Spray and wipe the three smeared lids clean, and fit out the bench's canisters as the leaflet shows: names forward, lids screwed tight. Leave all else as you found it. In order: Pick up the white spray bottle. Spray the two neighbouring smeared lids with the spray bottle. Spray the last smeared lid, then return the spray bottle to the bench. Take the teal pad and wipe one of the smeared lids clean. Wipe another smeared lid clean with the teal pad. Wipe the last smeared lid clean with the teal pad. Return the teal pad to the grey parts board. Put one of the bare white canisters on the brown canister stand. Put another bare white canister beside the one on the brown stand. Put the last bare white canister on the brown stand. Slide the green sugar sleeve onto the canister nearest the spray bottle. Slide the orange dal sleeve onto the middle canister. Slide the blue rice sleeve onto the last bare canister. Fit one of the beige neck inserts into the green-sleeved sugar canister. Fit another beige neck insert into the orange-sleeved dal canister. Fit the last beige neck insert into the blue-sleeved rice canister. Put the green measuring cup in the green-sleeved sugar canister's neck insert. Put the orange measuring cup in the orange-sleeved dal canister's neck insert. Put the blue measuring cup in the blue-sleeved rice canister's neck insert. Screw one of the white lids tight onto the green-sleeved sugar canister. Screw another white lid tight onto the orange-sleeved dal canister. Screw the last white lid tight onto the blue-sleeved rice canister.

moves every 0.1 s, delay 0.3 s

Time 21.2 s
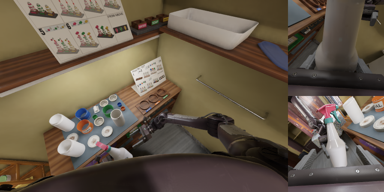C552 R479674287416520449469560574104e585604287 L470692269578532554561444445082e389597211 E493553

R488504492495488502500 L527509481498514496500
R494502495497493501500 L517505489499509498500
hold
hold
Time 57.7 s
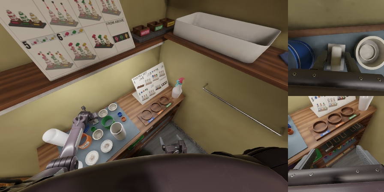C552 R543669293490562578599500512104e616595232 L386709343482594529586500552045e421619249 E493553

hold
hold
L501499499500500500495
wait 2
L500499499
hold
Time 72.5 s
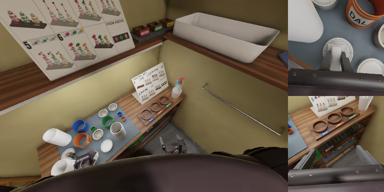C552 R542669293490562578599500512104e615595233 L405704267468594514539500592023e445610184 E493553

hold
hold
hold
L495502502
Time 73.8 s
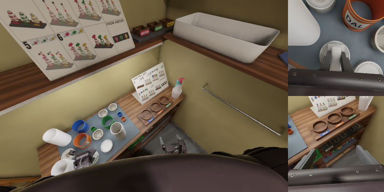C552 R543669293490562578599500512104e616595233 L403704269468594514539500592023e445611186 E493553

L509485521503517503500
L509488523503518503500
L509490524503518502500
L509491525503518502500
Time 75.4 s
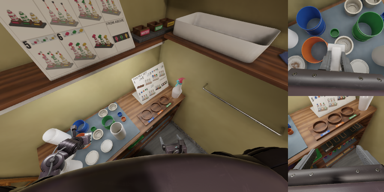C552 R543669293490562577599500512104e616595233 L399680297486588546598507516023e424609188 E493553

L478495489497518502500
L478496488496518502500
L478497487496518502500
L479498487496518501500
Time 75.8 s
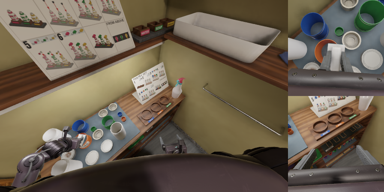C552 R543669293490562577599500512104e616595233 L389677293495589545599512488023e413605189 E493553

L479499486496518500500
L479500485496518500500
L480501485496518500500
L481503485496518499500
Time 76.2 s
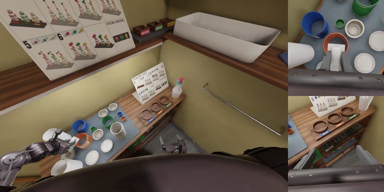C552 R543669293490562578599500512104e616595233 L379676288505592539591512461023e402599191 E493553

L481505484496518499500
L481506484496518499500
L484510486497517498500
L486513487498517497500
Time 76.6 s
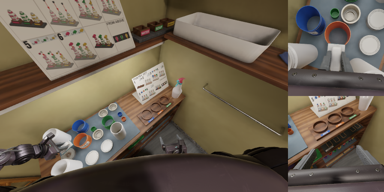C552 R543669293490562578599500512104e616595233 L370678282516594531577508436023e392592196 E493553

L490517489498517497500
L493517492498516498500
L497510495499510499500
hold
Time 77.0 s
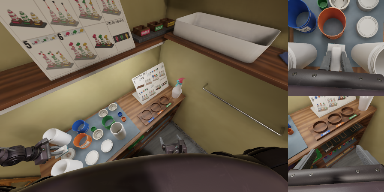C552 R543669293490562577599500512104e616595233 L363683276527594521557502418023e384587205 E493553

L502500498
hold
L501501499500501500500
L498511497500505500500
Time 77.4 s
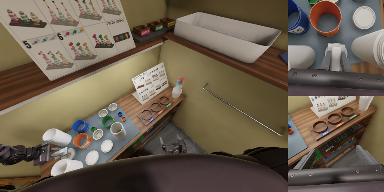C552 R543669293490563577599500512104e617595233 L361687274531594517547500412023e381586213 E493553

L495522495500509500500
L496528496500507500500
L499529498
L501524498
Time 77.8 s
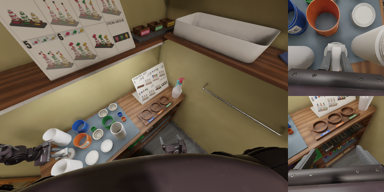C552 R543669293490562577599500512104e616595233 L360691273532594515542500409023e381587216 E493553

L501517498
L497509498500500501500
L495504498
L496502494
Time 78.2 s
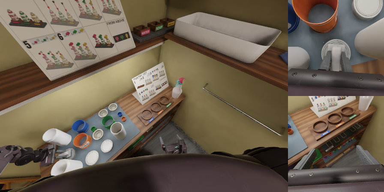C552 R543669293490563577599500512104e617595233 L360702272533594513538500408023e384593225 E493553

L498502492
L503502493
L508502495
L511502500
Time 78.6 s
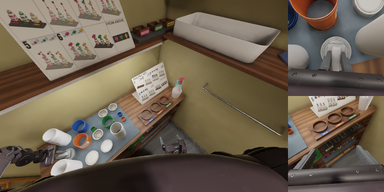C552 R543669293490562577599500512104e616595233 L357704271532594514538500408023e383594230 E493553

L511502504
L509502508
L505502509
L499502508
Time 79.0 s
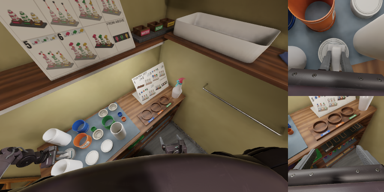C552 R543669293490562578599500512104e616595233 L360704271532594513538500408023e384594226 E493553

L495502506
L492502501
L491502496
L492502492
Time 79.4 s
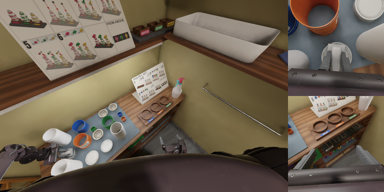C552 R543669293490562578599500512104e616595233 L361704275532594513538500408023e384595228 E493553

L494502490
L498502489
L503502489
L507503492
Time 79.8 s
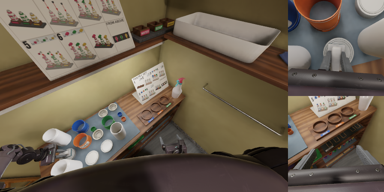C552 R543669293490562577599500512104e616595233 L357704273532594514538500408023e384594232 E493553

L510502496
L512502500
L511502505
L508502508
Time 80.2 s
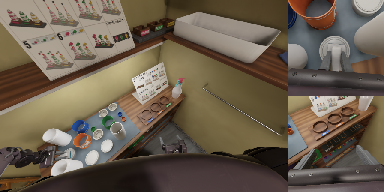C552 R543669293490562578599500512104e616595233 L358704271532594514538500408023e383594228 E493553

L504502509
L499502508
L495502505
L492502501
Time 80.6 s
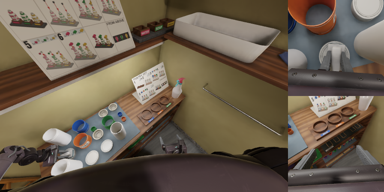C552 R543669293490562578599500512104e616595233 L362704273532594513538500408023e384594226 E493553

L491502497
L492502493
L495502489
L499502488
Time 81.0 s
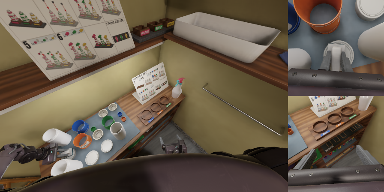C552 R543669293490562577599500512104e616595233 L359704275532594514538500408023e384595230 E493553

L503502489
L507503492
L510502496
L512502500
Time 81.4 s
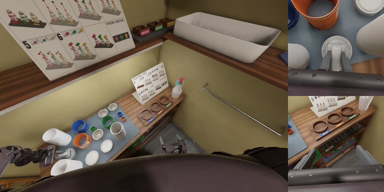C552 R543669293490562577599500512104e616595233 L357704272532594514538500408023e383594230 E493553

L511502504
L508502508
L504502509
L499502508
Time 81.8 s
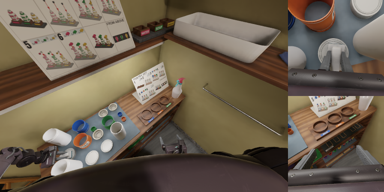C552 R543669293490562578599500512104e616595233 L361704271532594513538500408023e384594226 E493553

L495502505
L493502500
L493502495
L498502493
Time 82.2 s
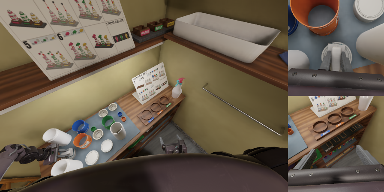C552 R543669293490562578599500512104e616595233 L361704275532594513538500408023e384595228 E493553

L502500493
L503491494
L502480496
L502469498
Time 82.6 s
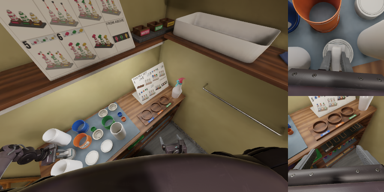C552 R543669293490562577599500512104e616595233 L359704273532594514538500408023e384594230 E493553

L502466499e493484479
L502469500e495486485
L502475500e496488489
L501485500
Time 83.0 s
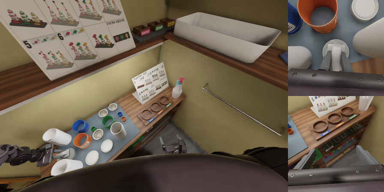C552 R543669293490562578599500512104e617595233 L360695273531594513538500408023e382590221 E493553

hold
hold
hold
hold
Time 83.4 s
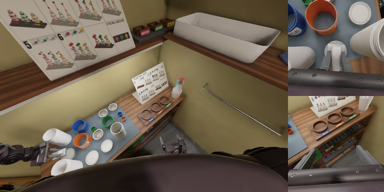C552 R543669293490562577599500512104e616595233 L360686273532594513538500408023e380585216 E493553

hold
L502499498
hold
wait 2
L509490505501494501500
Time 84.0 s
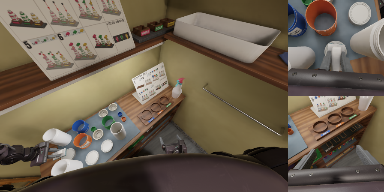C552 R543669293490562577599500512104e617595233 L360687273532594513538500408023e380585215 E493553

L518481511501487502500
L525480516502483503500
L528485520503482502500
L528489524503482502500
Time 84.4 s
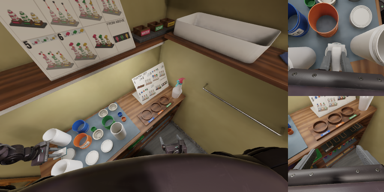C552 R543669293490563577599500512104e617595233 L362684274530594516544501410023e381584213 E493553

L527492527503482501500
L526496529504482500500
L525498530504482500500
L524499531503482500500
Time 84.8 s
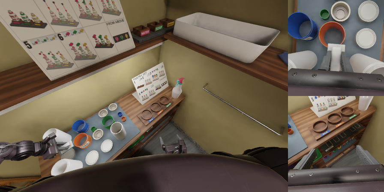C552 R543669293490562578599500512104e616595233 L374678284521594526567506426023e386588203 E493553

L522501532503482499500
L519504534503482499500
L517505535502482498500
L514507535502482498500
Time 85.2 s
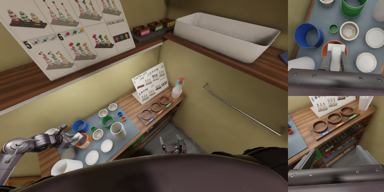C552 R543669293490562577599500512104e616595233 L384678298512593535585509447023e392596202 E493553

L510509535501482498500
L507512535501482498500
L504513534500482498500
L501515533499482497500
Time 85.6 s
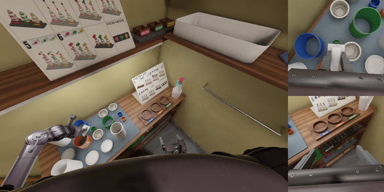C552 R543669293490563577599500512104e616595233 L391681313505591540596507473023e398605209 E493553

L498517532499482498500
L495520530499482498500
L493521528499482498500
L492524524498482498500
